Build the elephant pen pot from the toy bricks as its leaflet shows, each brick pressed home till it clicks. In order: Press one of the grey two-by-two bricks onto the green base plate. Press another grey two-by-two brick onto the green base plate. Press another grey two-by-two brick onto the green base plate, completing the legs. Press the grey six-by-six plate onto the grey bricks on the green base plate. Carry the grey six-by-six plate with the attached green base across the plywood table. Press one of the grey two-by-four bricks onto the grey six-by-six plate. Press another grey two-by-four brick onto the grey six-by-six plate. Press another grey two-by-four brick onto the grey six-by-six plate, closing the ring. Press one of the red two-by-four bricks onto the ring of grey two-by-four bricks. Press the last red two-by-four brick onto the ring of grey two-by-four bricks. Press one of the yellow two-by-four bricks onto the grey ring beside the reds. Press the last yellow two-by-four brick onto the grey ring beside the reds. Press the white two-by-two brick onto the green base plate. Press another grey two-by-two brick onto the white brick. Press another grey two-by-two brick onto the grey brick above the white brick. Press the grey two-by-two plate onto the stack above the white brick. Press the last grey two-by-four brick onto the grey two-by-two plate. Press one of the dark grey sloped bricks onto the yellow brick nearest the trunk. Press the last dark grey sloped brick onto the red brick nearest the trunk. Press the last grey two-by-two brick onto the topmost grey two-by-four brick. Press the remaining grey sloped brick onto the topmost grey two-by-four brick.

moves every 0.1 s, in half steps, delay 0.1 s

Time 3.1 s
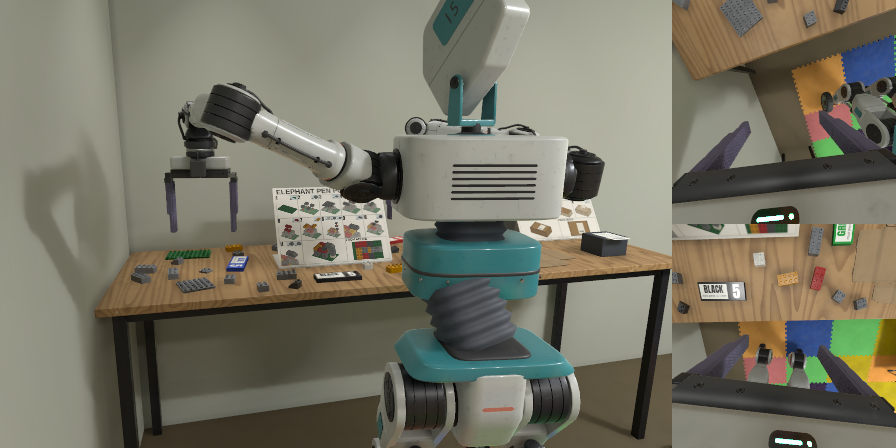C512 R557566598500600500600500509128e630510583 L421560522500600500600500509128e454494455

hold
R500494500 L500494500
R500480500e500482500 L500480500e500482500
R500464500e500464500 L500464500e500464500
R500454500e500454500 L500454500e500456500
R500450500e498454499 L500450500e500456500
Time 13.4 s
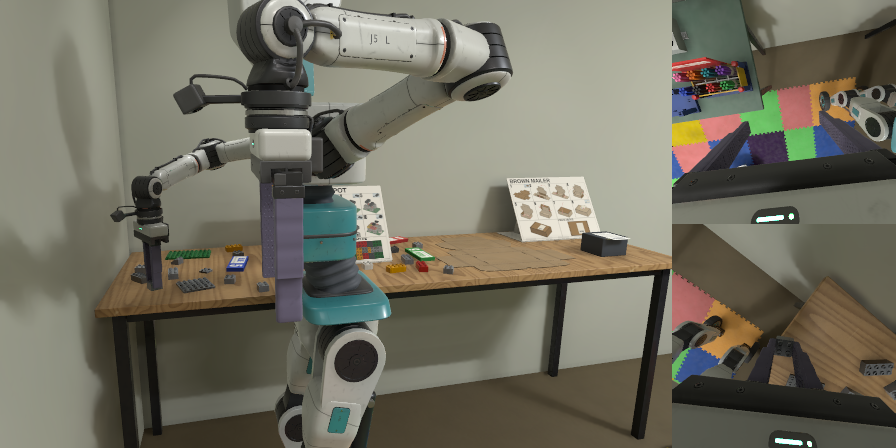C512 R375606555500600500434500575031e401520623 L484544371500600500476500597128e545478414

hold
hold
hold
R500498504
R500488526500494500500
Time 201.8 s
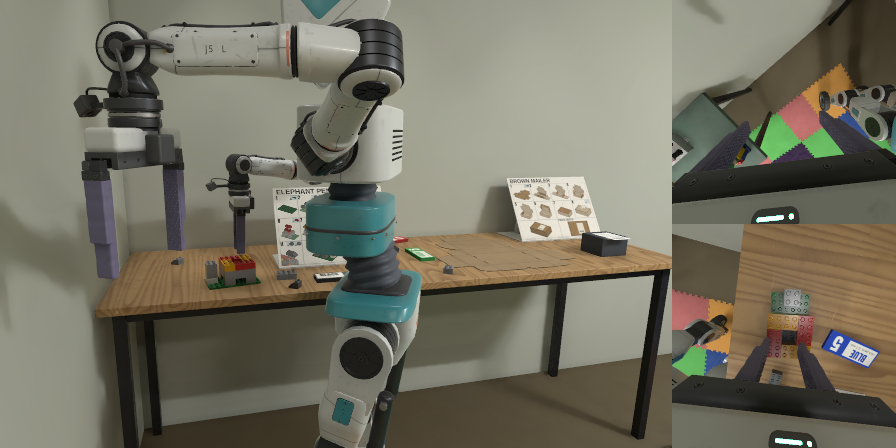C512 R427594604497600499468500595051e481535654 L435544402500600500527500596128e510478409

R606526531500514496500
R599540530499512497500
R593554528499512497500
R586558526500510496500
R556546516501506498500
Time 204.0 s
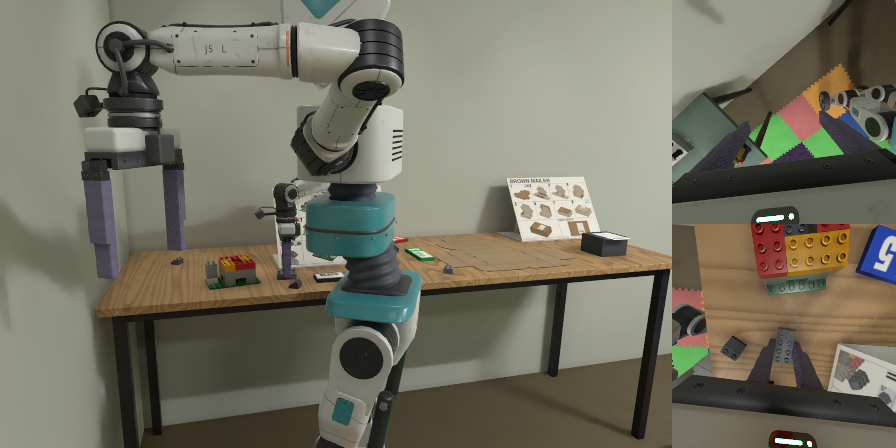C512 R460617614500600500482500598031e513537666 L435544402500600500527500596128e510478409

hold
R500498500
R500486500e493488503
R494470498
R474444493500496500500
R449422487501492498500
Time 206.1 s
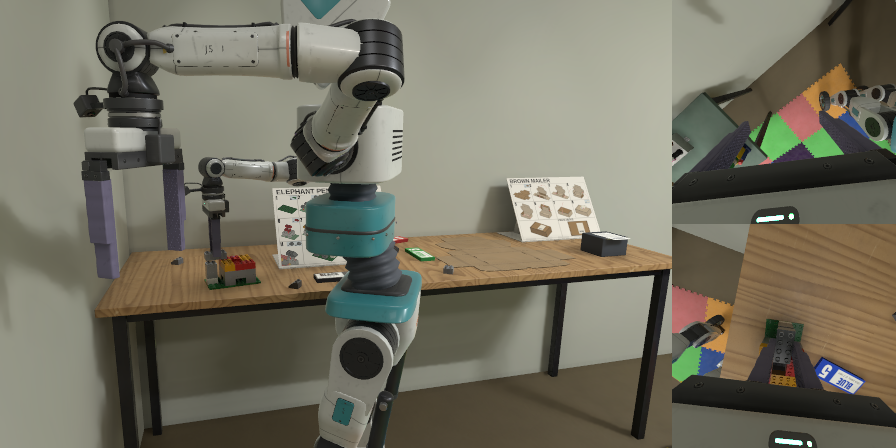C512 R407596599500600500459500591031e468535642 L435544402500600500527500596128e510478409

hold
R503506499499500502500
R504512498
R501512498
R500510500
R500506500
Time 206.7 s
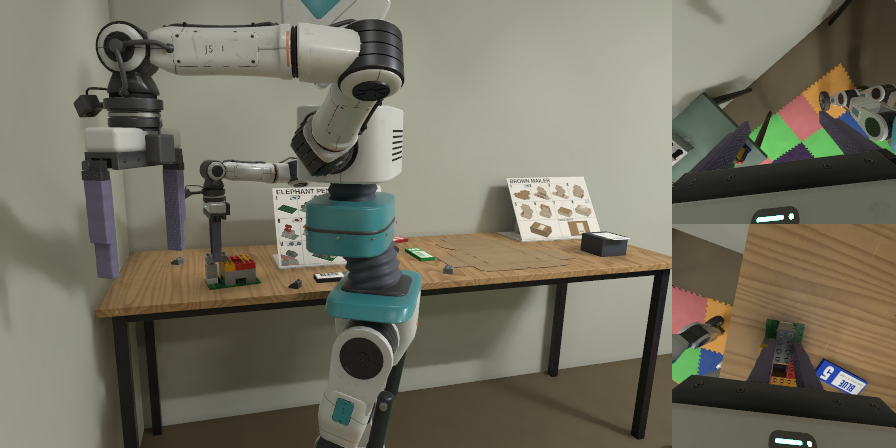C512 R407598598499600500459500591031e469536642 L435544402500600500527500596128e510478409

R500504500
R500510500498500499500
R500518500e502500501
R500524500
R500526500
R500526500
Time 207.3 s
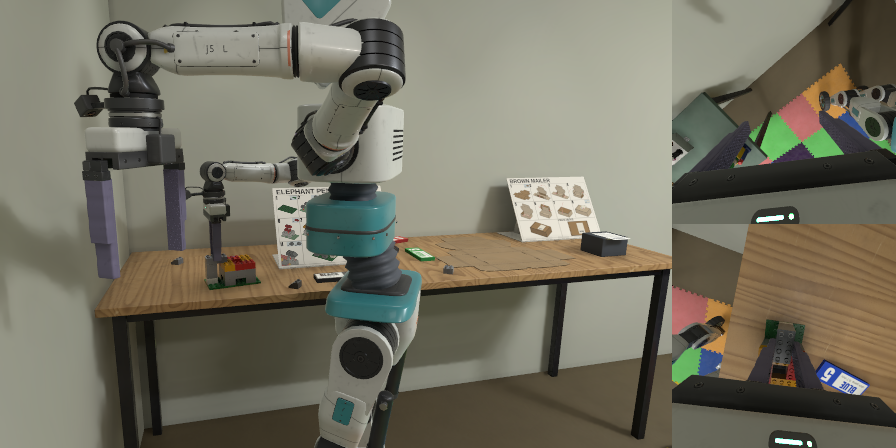C512 R407599598500600499459501591031e469535642 L435544402500600500527500596128e510478409

hold
hold
hold
R500512500
R500504500500500500513
R500502500
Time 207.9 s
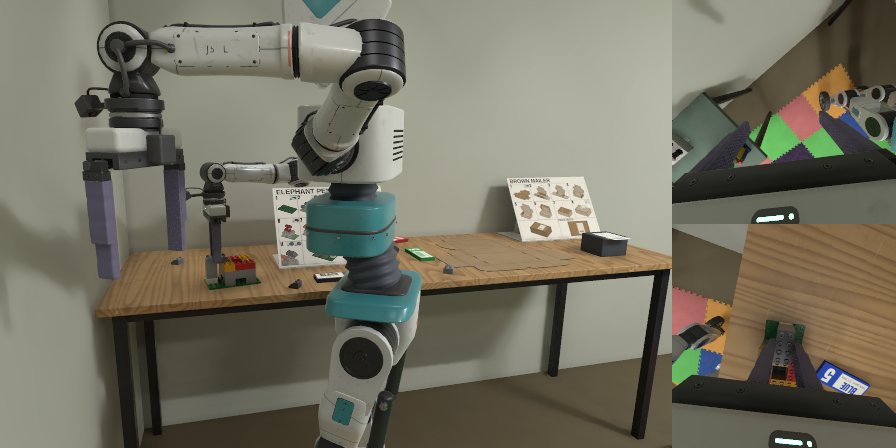C512 R407600598499600499459500591031e469536642 L435544402500600500527500596128e510478409

hold
hold
hold
hold
R500494500
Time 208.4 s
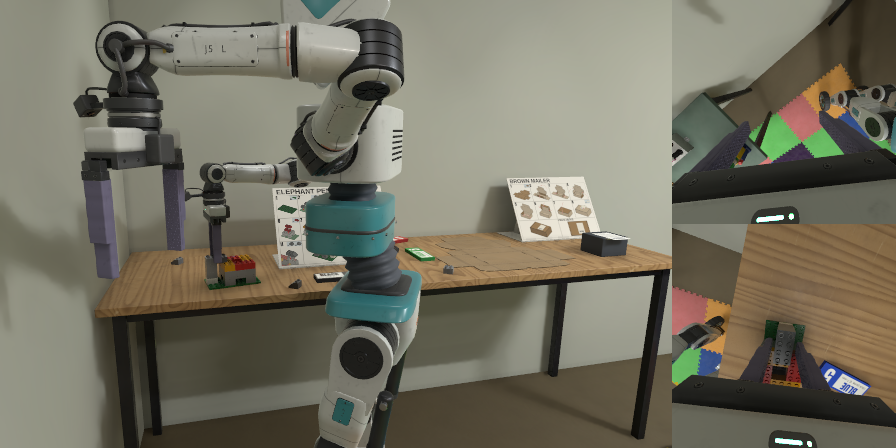C512 R407600598499600499459500591044e469536642 L435544402500600500527500596128e510478409

R500472500
R504448505500500500508
R530434531
R557432560499502502500
R574440578
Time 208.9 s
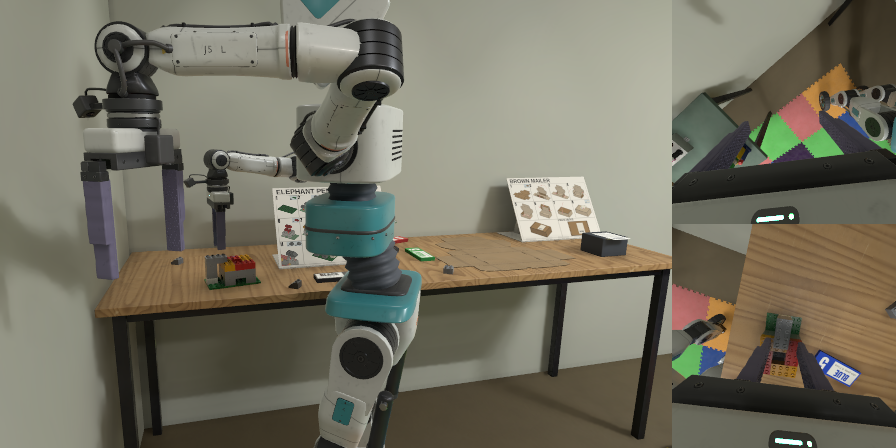C512 R411588603499600499459500591052e470532646 L435544402500600500527500596128e510478409

R582452583500502500500
R585456582500502500500
R586456581
R589456580497502501500e609462552
R590456578e616456545
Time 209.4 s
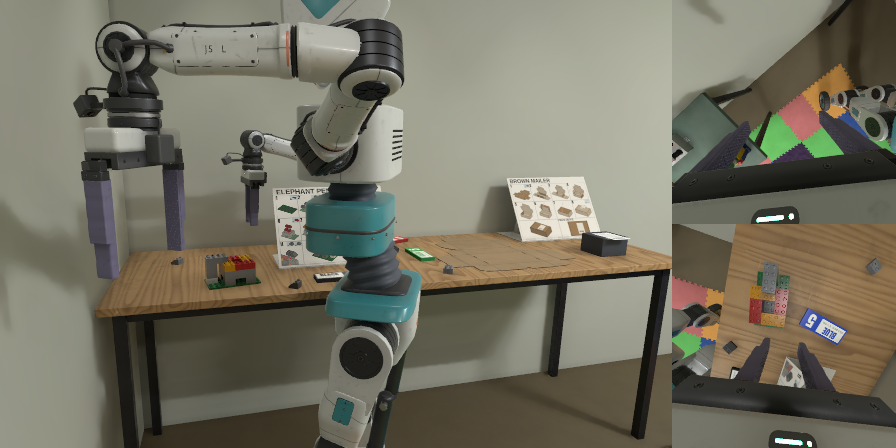C512 R433574625496600499460500592052e494526664 L435544402500600500527500596128e510478409

R590454578500502500500e619456533
R591454574500504500500e618452520
R593456573
R594456572499502502500
R594454569499502502500
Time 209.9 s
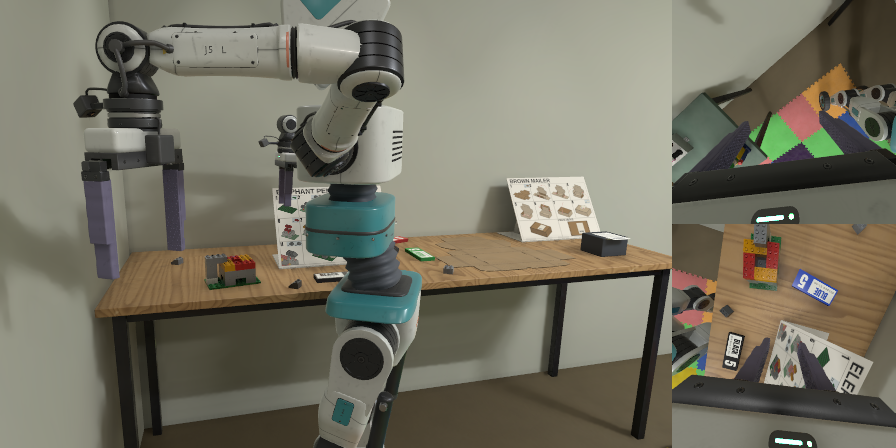C512 R458562646494600498463500593052e528513672 L435544402500600500527500596128e510478409

R597454568500502500500
R595454567500502500500
R596456565499502502500
R600456563499502502500
R601458561500502500500
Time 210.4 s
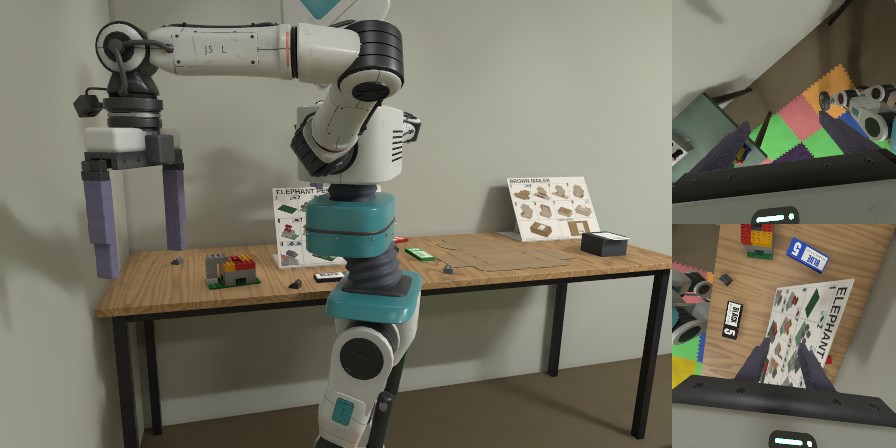C512 R485549664492600497464500593052e561499662 L435544402500600500527500596128e510478409

R604468561500504500500e571492443
R606480560
R609492560500502500500
R610498558499502502500
R612500554
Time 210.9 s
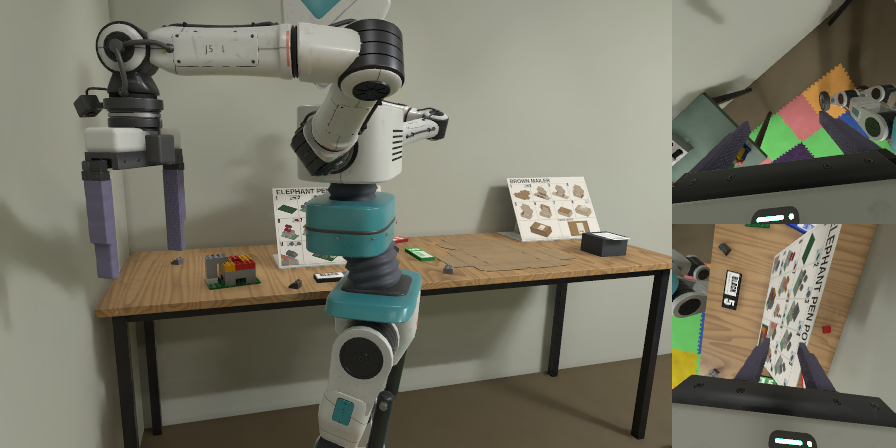C512 R514543681490599496467500594052e581496646 L435544402500600500527500596128e510478409

R613500553500502500500
R613500553502504501500
R611506549
R596532539500502500500
R574562533
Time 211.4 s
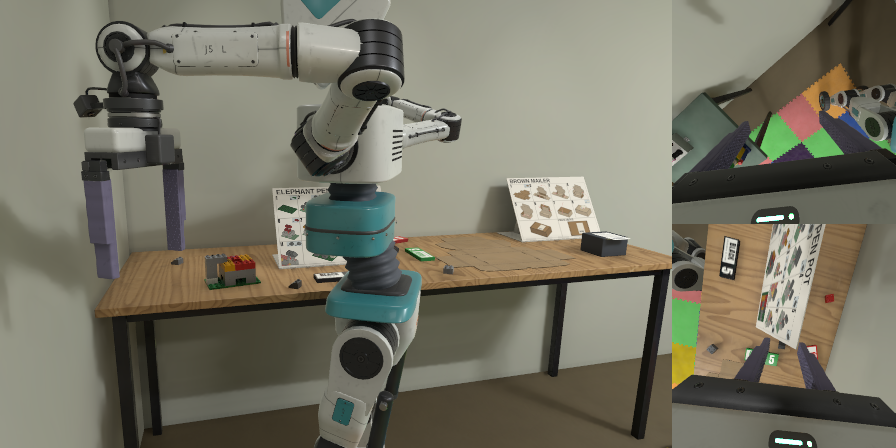C512 R545544694487599496469500595052e589497635 L435544402500600500527500596128e510478409

R547594523e511542490
R526616512e510546488
R513624506e506542490 Le499502502
R513622506e503544495 Le499496502
R512622507
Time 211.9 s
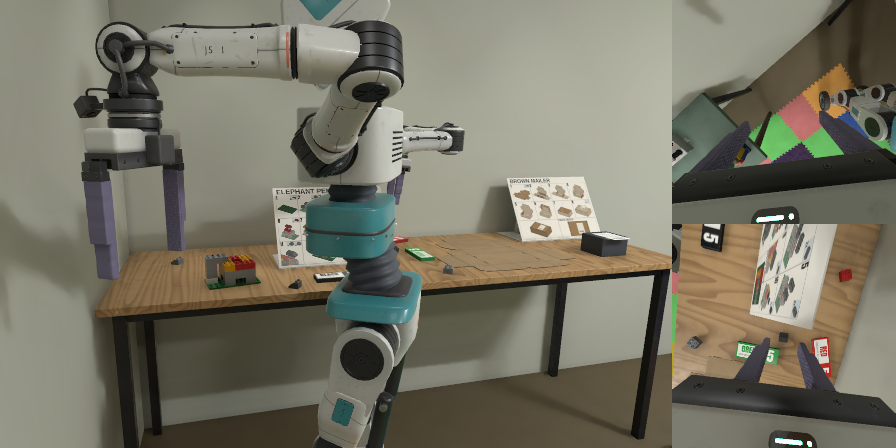C512 R555570698487599495469501595052e592508632 L435544402500600500527500596128e510478410

R511626505502502501500
R510624504
R510616504
R507582504
R503544502
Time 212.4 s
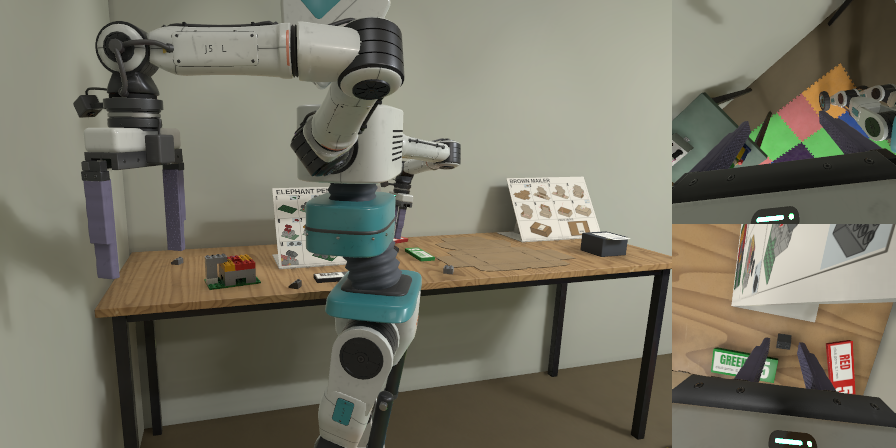C512 R558606699486599495470500595052e590519633 L435544402500600500527500596128e510478410

R501518498
hold
hold
hold
R499516502
R498532503e491522506
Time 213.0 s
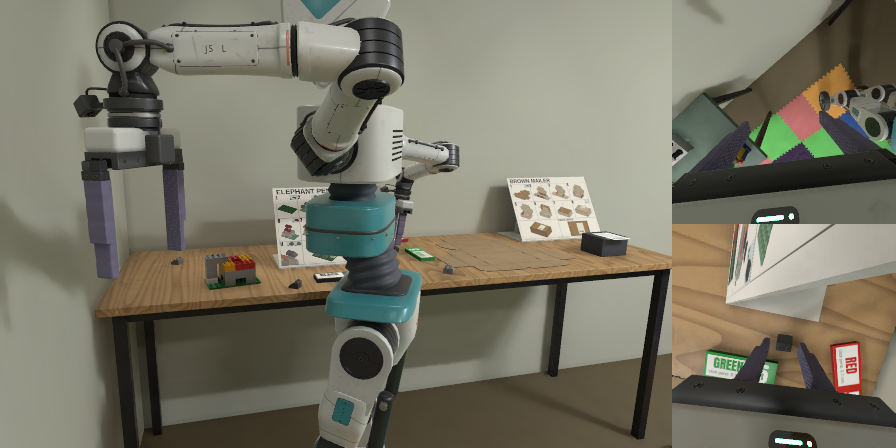C512 R558610700487599496470500595052e589522634 L435544402500600500527500596128e510478410

R500532504
R499520502500500500460
R500508500500500500460
R500502500500500500460
hold
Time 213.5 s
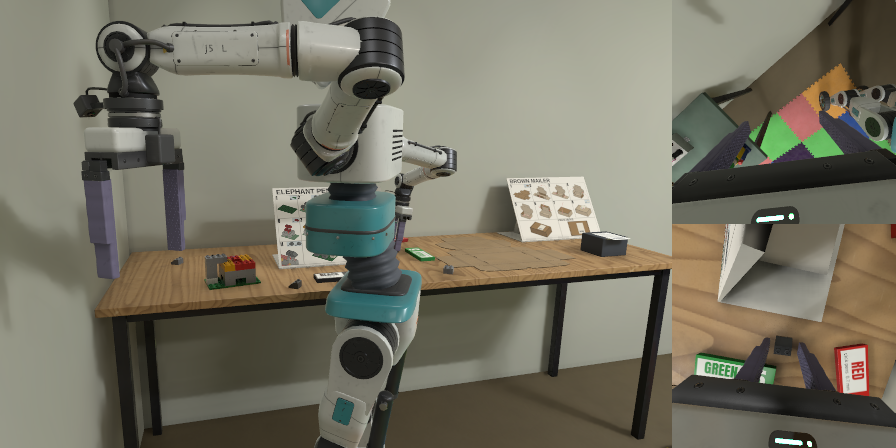C512 R558616700487599496470500595052e588525635 L435544402500600500527500596128e510477410

hold
R500500500500500500466
R501498498
R501486498
R500468500
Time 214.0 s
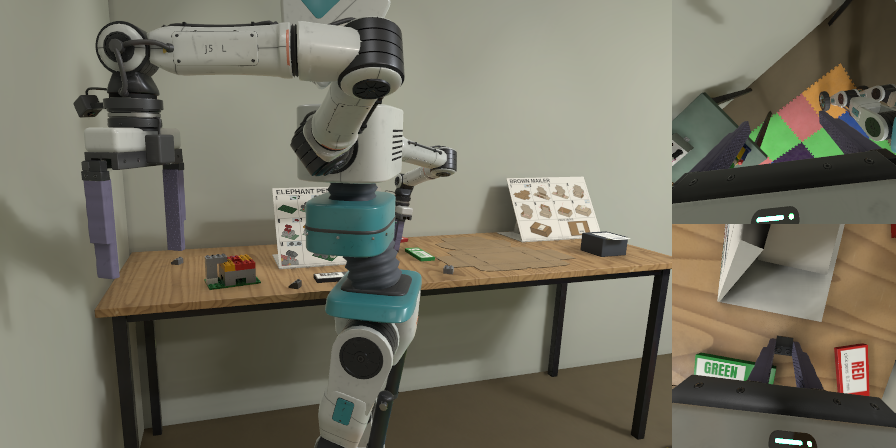C512 R558616700487599496470500595031e588525635 L435544402500600500527500596128e510477410

R496430500500498500500
R493394496
R493378496
R493376496499498502500e509458494
R492376497e505464496
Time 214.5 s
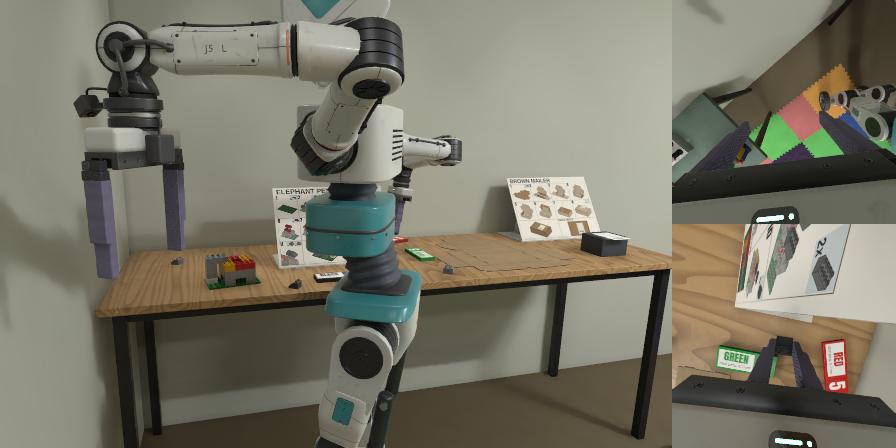C512 R557595700487599496469499595031e591515632 L435544402500600500527500596128e510477410

R492376497498498499500
R493376496498496499500
R490376496
R489376495499498502500
R479384492499494502500
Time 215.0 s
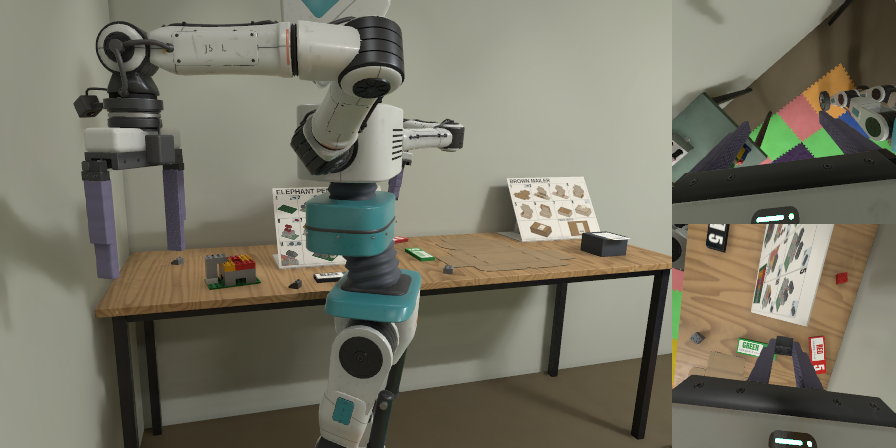C512 R555564699487599496467500594031e591504633 L435544402500600500527500596128e510477410

R448414477500484500500
R416448461498476499500e485472516
R396478451498470499500e482470517
R389498447499466502500e480484525
R389512444498466503500
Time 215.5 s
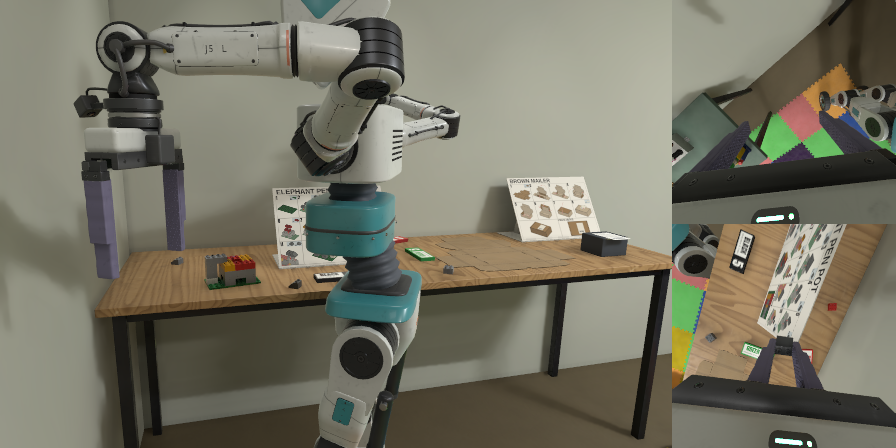C512 R538541691489599494451500587031e588494636 L435544402500600500527500596128e510478410

R390520442498466503500
R393528442499466502500
R396534439499468502500
R399536439499468502500
R400538437499468502500
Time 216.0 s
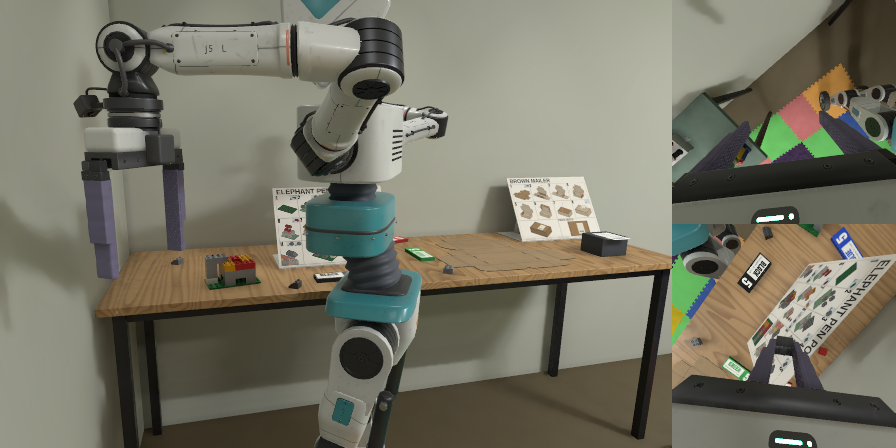C512 R509547675491599490426500568031e580495647 L435544402500600500527500596128e510478410

R401538435499468502500
R402536434499468502500
R403536432499468502500
R406536428499466502500
R407536427499466502500
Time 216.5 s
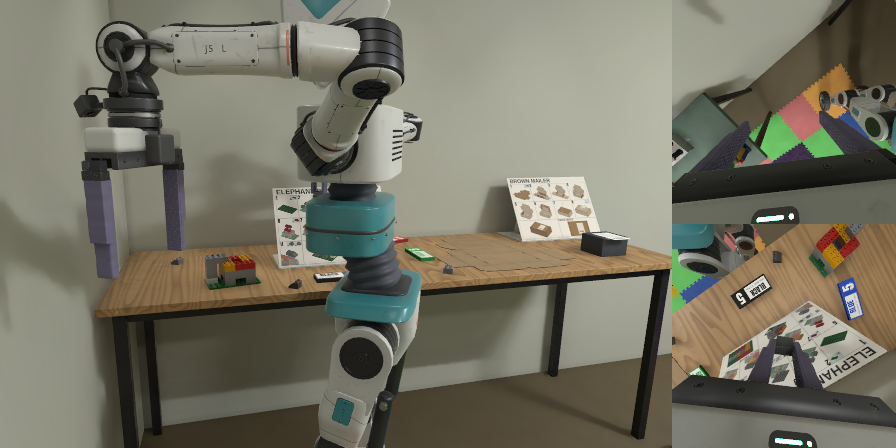C512 R482557657495599487409501542031e560500663 L435544402500600500527500596128e510478410

R408536428501468503500
R409538426501468503500
R412536423499468502500e374546515
R414536419500468500500e373540502
R414536419499468502500
